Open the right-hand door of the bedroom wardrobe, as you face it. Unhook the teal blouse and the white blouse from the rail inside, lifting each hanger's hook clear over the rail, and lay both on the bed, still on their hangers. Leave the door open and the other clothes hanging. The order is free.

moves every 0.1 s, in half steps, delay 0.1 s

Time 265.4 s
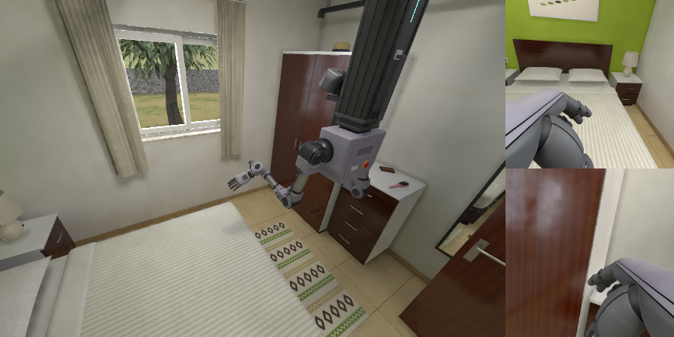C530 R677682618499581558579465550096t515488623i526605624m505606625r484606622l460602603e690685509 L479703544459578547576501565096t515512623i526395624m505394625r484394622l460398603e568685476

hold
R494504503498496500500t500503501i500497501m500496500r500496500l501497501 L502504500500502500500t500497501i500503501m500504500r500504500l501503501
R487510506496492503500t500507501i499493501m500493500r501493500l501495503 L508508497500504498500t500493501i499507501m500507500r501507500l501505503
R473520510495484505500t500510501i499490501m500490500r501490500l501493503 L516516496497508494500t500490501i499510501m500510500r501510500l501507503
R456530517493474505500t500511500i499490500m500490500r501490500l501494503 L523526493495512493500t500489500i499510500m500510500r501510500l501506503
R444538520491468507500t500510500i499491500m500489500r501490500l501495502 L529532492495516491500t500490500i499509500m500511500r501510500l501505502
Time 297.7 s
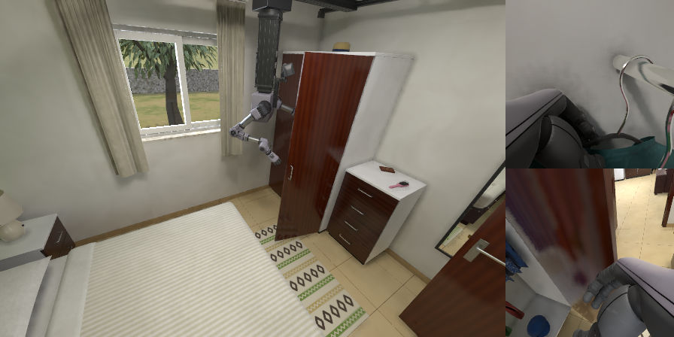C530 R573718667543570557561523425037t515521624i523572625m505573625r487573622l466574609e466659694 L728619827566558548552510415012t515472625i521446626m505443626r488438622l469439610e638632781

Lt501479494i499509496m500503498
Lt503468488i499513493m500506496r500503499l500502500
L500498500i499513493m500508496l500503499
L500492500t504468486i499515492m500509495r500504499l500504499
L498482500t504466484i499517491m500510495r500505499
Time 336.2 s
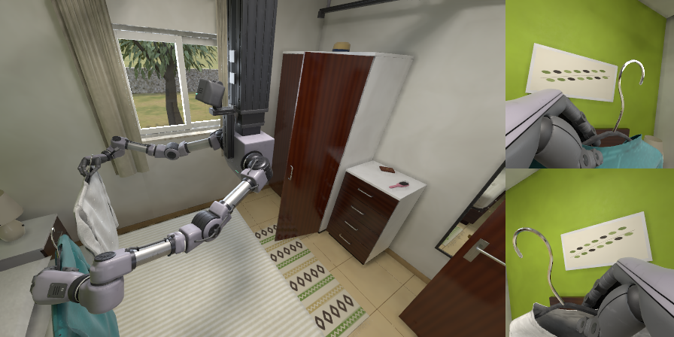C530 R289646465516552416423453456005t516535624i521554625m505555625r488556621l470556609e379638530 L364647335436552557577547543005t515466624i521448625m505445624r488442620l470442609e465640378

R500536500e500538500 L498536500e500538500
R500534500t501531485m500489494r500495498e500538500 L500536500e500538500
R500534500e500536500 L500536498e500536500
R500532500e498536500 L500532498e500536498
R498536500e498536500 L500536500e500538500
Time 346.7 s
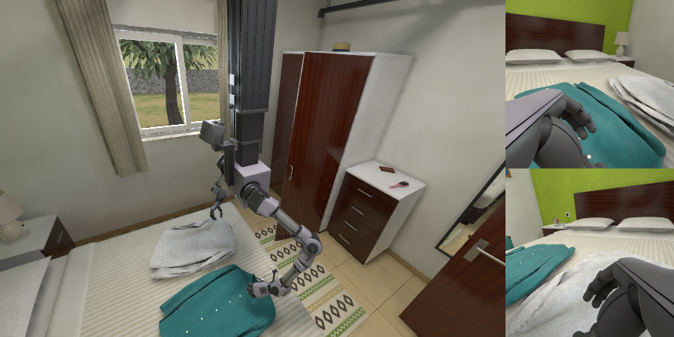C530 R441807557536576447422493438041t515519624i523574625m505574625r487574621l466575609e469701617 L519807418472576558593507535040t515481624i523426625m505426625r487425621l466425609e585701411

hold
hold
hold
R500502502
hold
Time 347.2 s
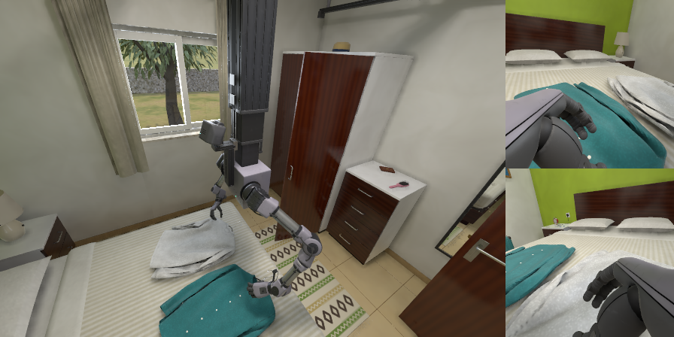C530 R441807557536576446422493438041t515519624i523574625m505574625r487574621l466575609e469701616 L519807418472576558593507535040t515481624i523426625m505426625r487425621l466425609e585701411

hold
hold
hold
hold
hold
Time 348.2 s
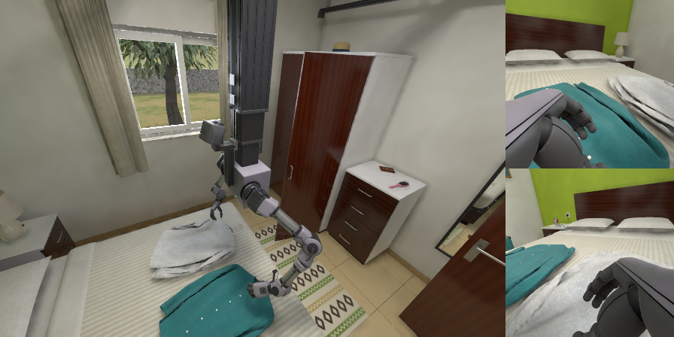C530 R441808557536576446422493438041t515519624i523574625m505574625r487574621l466575609e469701616 L519807418472576558593507535040t515481624i523426625m505426625r487425621l466425609e585701411

hold
hold
hold
hold
hold
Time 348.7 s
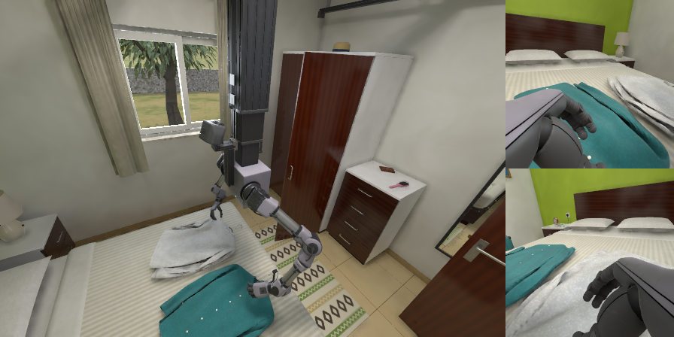C530 R441808557536576446422493438041t515519624i523574625m505574625r487574621l466575609e469701616 L519807418472576558593507535040t515481624i523426625m505426625r487425621l466425609e585701411

hold
hold
hold
hold
hold
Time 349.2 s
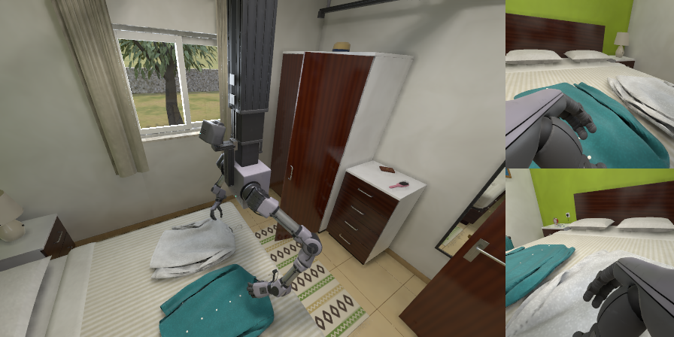C530 R441808557536576446422493438041t515519624i523574625m505574625r487574621l466575609e469701616 L519807418472576558593507535040t515481624i523426625m505426625r487425621l466425609e585701411

done
